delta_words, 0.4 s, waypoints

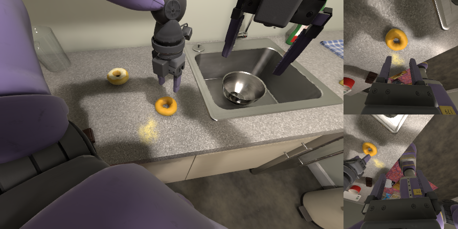R 122 112 187, 0 100 0, 81 0 -59, 68. L -8 254 286, -1 100 0, 81 0 -59, 40. Camera 381, 0 82 58, 100 0 0

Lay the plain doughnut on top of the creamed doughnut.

R right 0 tipaway 0 L right 7 down 98 near 3 tipaway 0
